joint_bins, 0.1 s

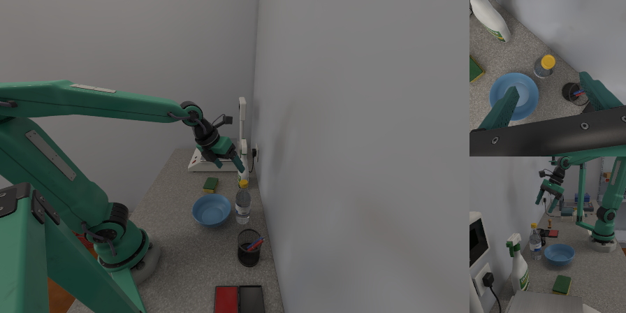R joints 21 -16 121 47 150, 349 -134 305, 45 -17 -88, 11 -96 24, 90. Camera 44 -457 610, 61 60 -51, 70 -71 0

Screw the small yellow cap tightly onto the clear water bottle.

128 128 128 128 128 210
